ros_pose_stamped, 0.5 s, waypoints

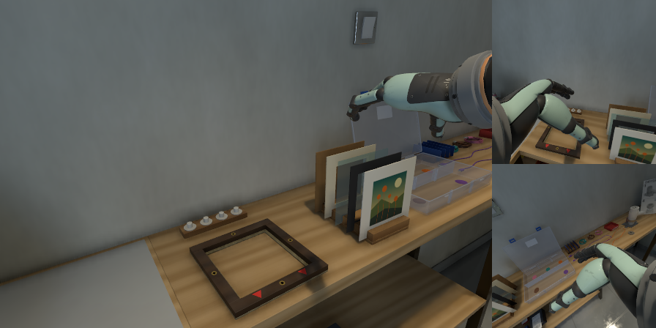R 376 -83 347, 23 78 -58, 88 -42 -22, 81, tips 13 -10 103, 18 89 104, 3 90 105. L 238 506 313, 72 -29 -63, -54 -81 -24, 81, tips 13 10 103, 18 -89 104, 3 -89 105. Base. Camera -120 747 413, 92 -11 -37, -13 -99 -5
right_pose: {position: {x: 0.3755, y: -0.0833, z: 0.3467}, orientation: {x: -0.776, y: -0.430, z: -0.329, w: 0.323}}
right_gripper: {position: 0.0806}
right_thumb: {thumb_x: 0.0126, thumb_y: -0.0103, thumb_z: 0.1033}
right_index: {index_x: 0.0178, index_y: 0.0890, index_z: 0.1043}
right_middle: {middle_x: 0.0034, middle_y: 0.0896, middle_z: 0.1053}
left_pose: {position: {x: 0.2378, y: 0.5056, z: 0.3134}, orientation: {x: 0.850, y: -0.308, z: 0.427, w: 0.017}}
left_gripper: {position: 0.0806}
left_thumb: {thumb_x: 0.0127, thumb_y: 0.0103, thumb_z: 0.1033}
left_index: {index_x: 0.0178, index_y: -0.0890, index_z: 0.1043}
left_middle: {middle_x: 0.0034, middle_y: -0.0895, middle_z: 0.1053}
base: {forward: 0.0000, left: 0.0000, turn_left: 0.000}

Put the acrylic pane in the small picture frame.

right_pose: {position: {x: 0.3755, y: -0.0833, z: 0.3467}, orientation: {x: -0.776, y: -0.430, z: -0.330, w: 0.323}}
left_pose: {position: {x: 0.3243, y: 0.4738, z: 0.2734}, orientation: {x: 0.833, y: -0.397, z: 0.376, w: 0.084}}
left_gripper: {position: 0.0490}
left_thumb: {thumb_x: 0.0129, thumb_y: -0.0094, thumb_z: 0.1047}
left_index: {index_x: 0.0177, index_y: -0.0682, index_z: 0.1056}
left_middle: {middle_x: 0.0035, middle_y: -0.0687, middle_z: 0.1053}
base: {forward: -0.0001, left: -0.0001, turn_left: -0.001}
